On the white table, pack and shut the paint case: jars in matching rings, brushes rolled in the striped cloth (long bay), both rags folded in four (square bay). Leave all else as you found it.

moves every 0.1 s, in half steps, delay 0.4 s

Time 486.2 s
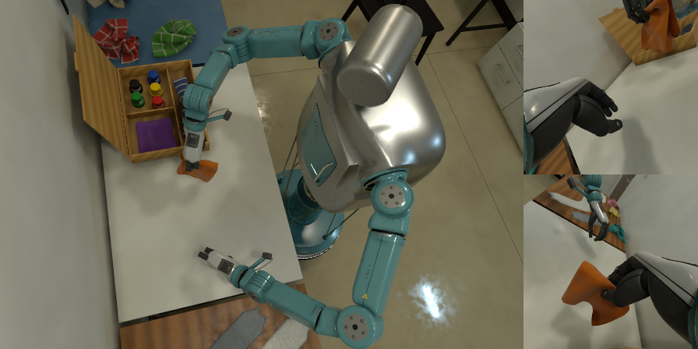C567 R480768370501600500474500403001t516540623i521556625m505555624e510736459 L498796301475593528588534467016t515469624i521438625m504438625e585722252

R480500540503528499500
R480500540503528497500
R480500540501528496500
R481500538501526498500
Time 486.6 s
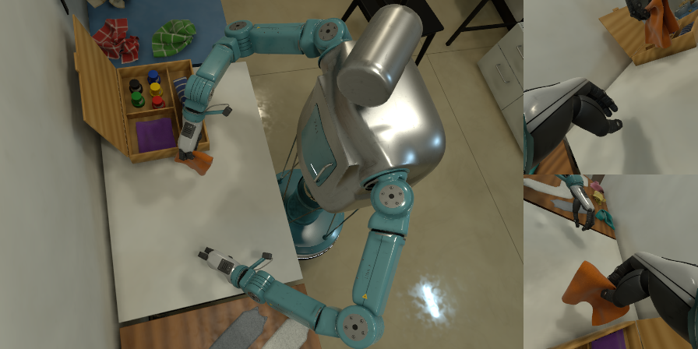C567 R476767379503600501453502412001t516540623i521556625m505555624e511735464 L498796301475593528588534467016t515469624i521438625m504438625e585722252

R481500538503526499500
R484500537503528497500
R482500536503528497500
R482502536501526498500
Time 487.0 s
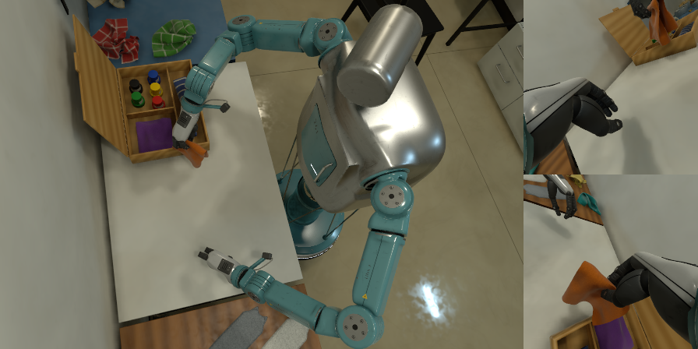C567 R472767387505600501437504423001t516540623i521556625m505555624e513735469 L498796301475593528588534467016t515469624i521438625m504438625e585722252

R479502543501524496500
R479502548500524494500e509486527
R477502549500524494500
R476502551500524494500m500495498
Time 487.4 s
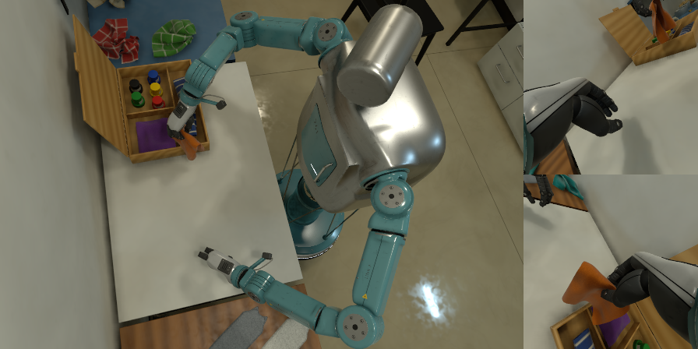C567 R468768395508600501423507437001t516540623i521556625m505555624e515734473 L498796301475593528588534467016t515469624i521438625m504438625e585722252

R476504551500524494500
R477504549500524494500
R478506547500524494500
R480512541500524494500
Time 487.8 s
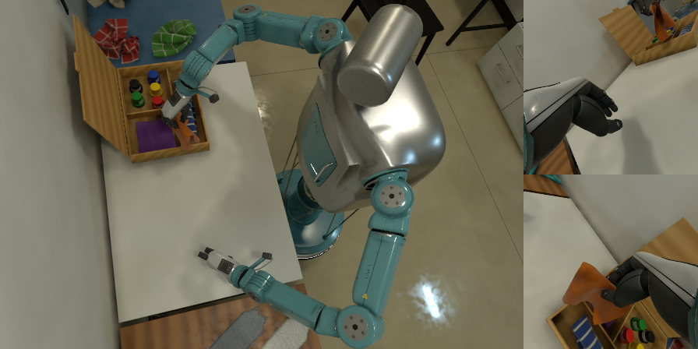C567 R464768404512599500415510449001t515540623i521555625m505555625e517732478 L498796301475593528588534467016t515469624i521438625m504438625e585722252

R482524536499522491500
R484536526500516489500
R486546514500512489500
R490550503499508491500
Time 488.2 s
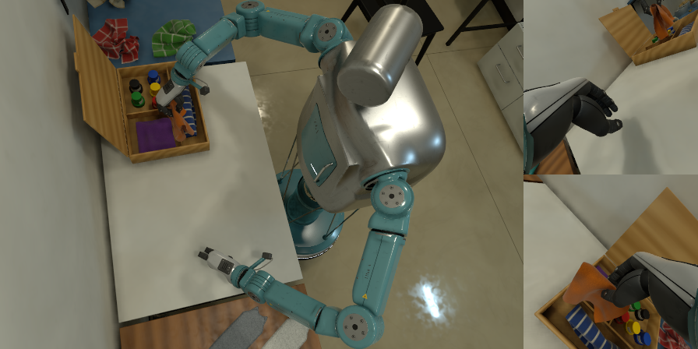C567 R459770415517598497407515466001t515540623i521555625m504556625e518731481 L498796301475593528588534467016t515469624i521438625m504438625e585722252

R494544500500506494500
R496532499500506494500
R498516499
hold
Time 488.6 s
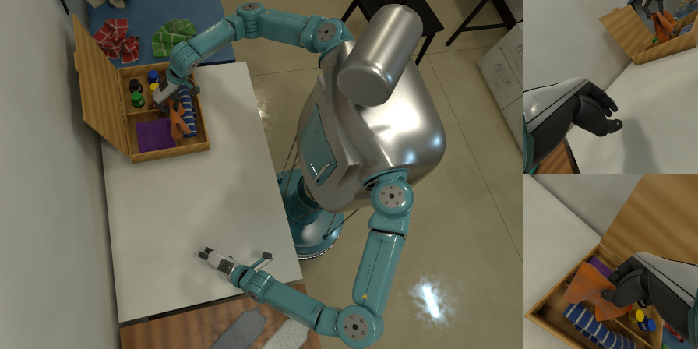C567 R457780417524597494406522474001t515540623i521555625m504556625e519734479 L498796301475593528588534467016t515469624i521438625m504438625e585722252

R500500500
hold
hold
hold
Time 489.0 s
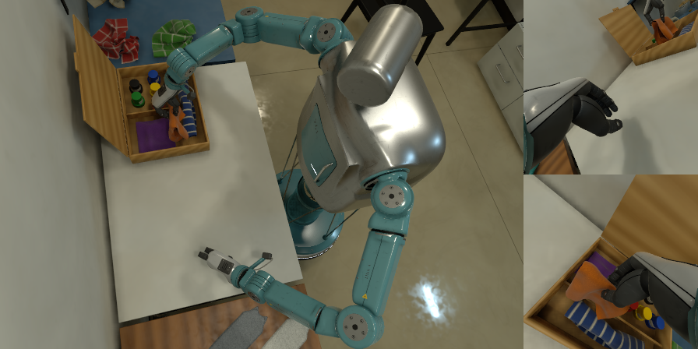C567 R457783417526596494406524476001t515540623i521555625m504556625e519735478 L498796301475593528588534467016t515469624i521438625m504438625e585722252

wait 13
R498504499
R496510500
R494516500
R492520499500502500500
R490520498
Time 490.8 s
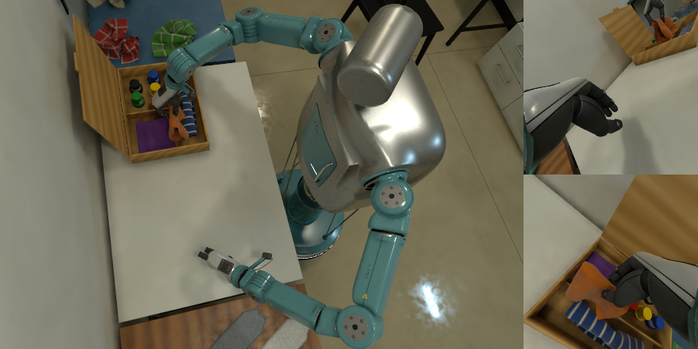C567 R457783417526596494406524476001t515540623i521555625m504556625e519735478 L498796301475593528588534467016t515469624i521438625m504438625e585722252

R488520498500502500500
R486518497499502502500
R484516496501502503500
R482512495
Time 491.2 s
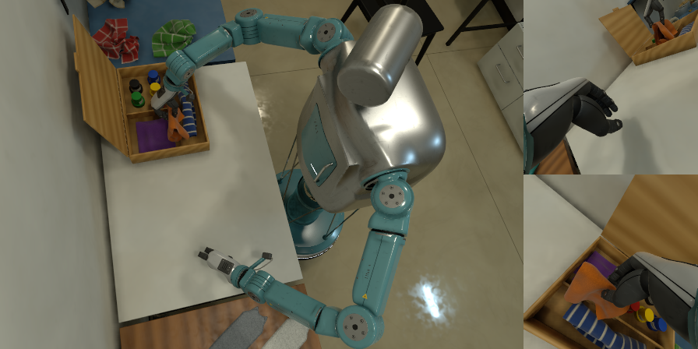C567 R455786417526596494406524477001t515540623i521555625m504556625e518737476 L498796301475593528588534467016t515469624i521438625m504438625e585722252

R482512495501502503500
R482512495501502503500
R481512495504502501500
R481510495
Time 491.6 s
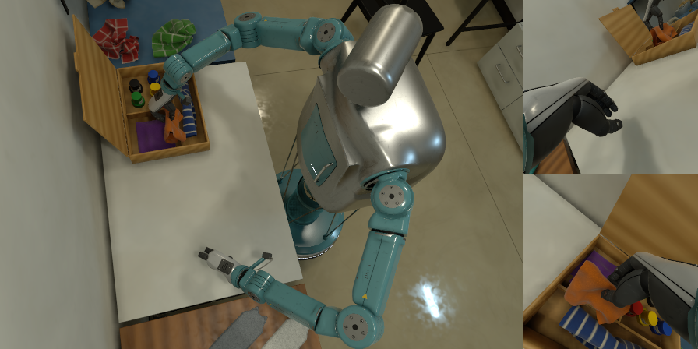C567 R452790416525597494405524478001t515540623i521555625m504556625e517738473 L498796301475593528588534467016t515469624i521438625m504438625e585722252

R482510495501502503500
R487510495
R491508496
R494504500502500501500
